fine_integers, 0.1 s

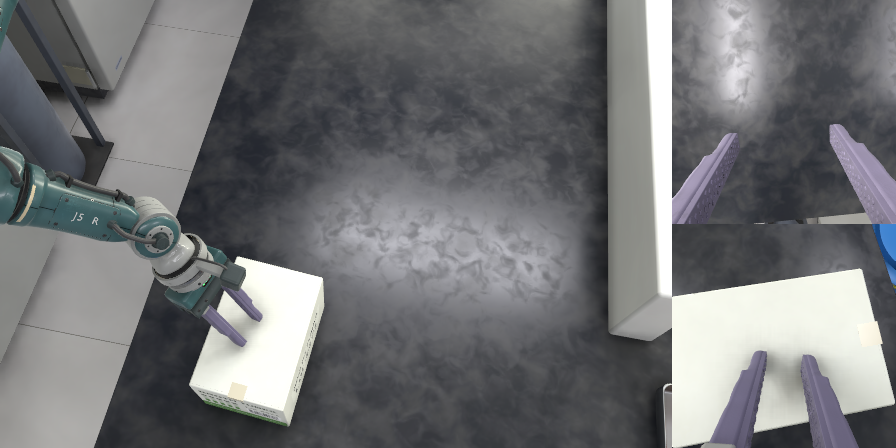R 281 -439 138, 42 -14 -90, -32 -95 0, 30. L 383 307 263, 12 -10 -99, 7 -99 11, 80. Camera 454 -677 972, -9 45 -89, 98 19 0
28069,-43880,13811,29510,-4856,6877,3022,38334,30691,26254,30265,1099,1782,8000

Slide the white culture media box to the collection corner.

26840,-43727,13225,29621,-4968,6469,3044,38270,30752,26268,30281,1099,1773,8000
